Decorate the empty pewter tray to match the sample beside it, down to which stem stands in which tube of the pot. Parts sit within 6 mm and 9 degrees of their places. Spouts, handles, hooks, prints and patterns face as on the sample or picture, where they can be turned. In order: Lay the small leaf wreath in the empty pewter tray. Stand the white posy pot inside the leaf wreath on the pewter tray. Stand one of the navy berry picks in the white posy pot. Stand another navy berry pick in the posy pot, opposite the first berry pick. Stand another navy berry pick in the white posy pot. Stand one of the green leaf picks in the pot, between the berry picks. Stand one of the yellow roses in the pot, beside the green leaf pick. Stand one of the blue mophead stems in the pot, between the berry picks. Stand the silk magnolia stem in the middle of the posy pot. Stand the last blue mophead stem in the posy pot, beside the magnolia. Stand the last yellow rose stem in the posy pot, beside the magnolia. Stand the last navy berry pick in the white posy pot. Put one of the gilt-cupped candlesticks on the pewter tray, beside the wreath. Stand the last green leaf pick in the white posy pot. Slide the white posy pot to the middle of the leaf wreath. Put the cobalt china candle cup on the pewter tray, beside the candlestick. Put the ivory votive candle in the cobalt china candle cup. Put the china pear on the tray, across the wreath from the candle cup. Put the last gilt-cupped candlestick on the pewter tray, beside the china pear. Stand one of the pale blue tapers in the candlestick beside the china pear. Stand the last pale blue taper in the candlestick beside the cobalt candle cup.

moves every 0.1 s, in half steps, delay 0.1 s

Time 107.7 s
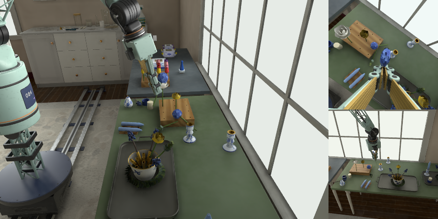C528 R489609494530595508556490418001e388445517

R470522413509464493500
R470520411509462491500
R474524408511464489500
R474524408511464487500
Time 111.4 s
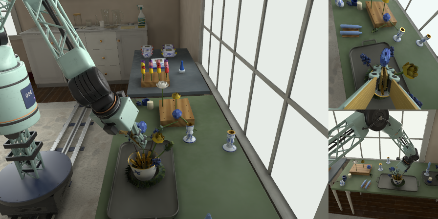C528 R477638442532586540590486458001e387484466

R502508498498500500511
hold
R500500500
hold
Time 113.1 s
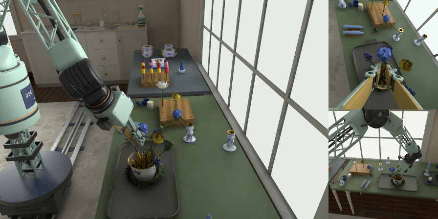C528 R472627436533586539590485458017e380476465

R479446496
R483452524
R485454548
R488462574
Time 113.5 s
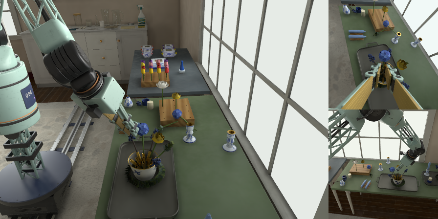C528 R468616437533586539589485458017e376466470

R492470591
R500482605
R506494610502500504500
R513508611504504504500
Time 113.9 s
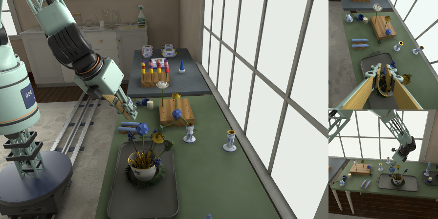C528 R467611457534586539589484458017e376455482

R517516611508508503503
R522522608508510503500
R524528606509510505500
R526530604511510505500
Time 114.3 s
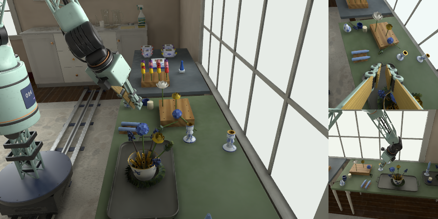C528 R471614480534585540586488451020e381452493

R526534602510512503500
R528534602508512503500
R526532604508512503500
R526532604508512503500
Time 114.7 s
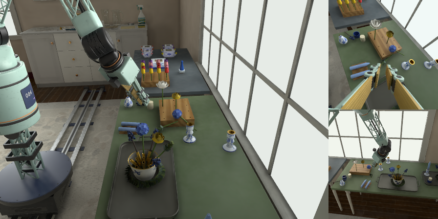C528 R476621501535584541582494443020e389454502

R526532604508512501500
R524530606508512501500
R524528604506510501500
R522524606506508501500
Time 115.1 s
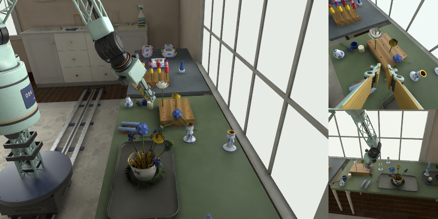C528 R482628523537583542577498436020e397456514

R522522606
R519524598
R520522584
R517522562
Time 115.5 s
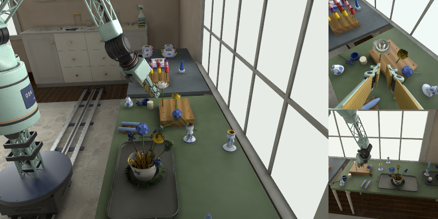C528 R486633545538582543575500434020e404459526

R515522543
R509518523
R505510509
hold
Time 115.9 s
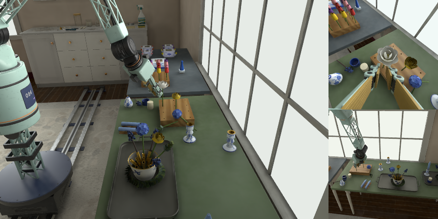C528 R488637553538582543575500434020e407461530

hold
hold
R506510503
R513520507500502500500
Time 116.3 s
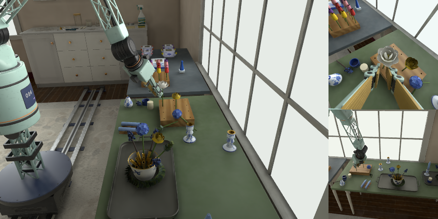C528 R489637553538582543575500434020e407462530

R515526512
R512526515
R510524513
R509522511
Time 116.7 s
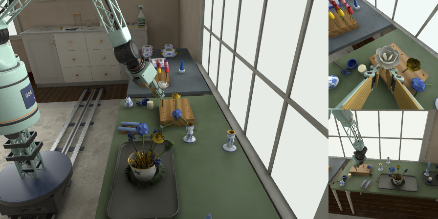C528 R491643555538582543575500434020e411467532

R507516507
R507514507
R507510505
R504506504
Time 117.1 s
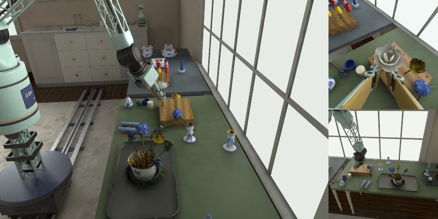C528 R493646557538582543575500434020e413469533

hold
hold
hold
R500500500500500500480
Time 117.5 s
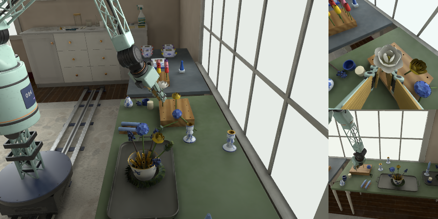C528 R493647557538582543575500433020e413470533

hold
hold
hold
hold
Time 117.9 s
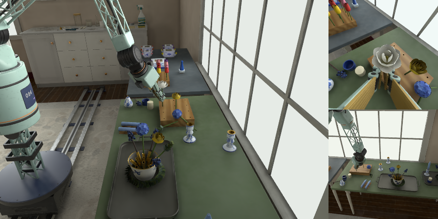C528 R493647557538582543575500433004e413470533

hold
hold
hold
R500488500
R500478500
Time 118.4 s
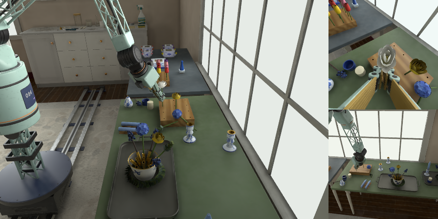C528 R493646557538582543575500433002e413469533

R498470500
R500472500
R500470500
R500468500
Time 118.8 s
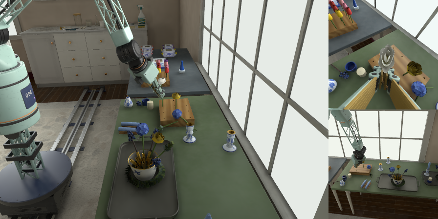C528 R493640557538582543575500433001e410464534

R500466500
R500464496
R500456480
R498450462
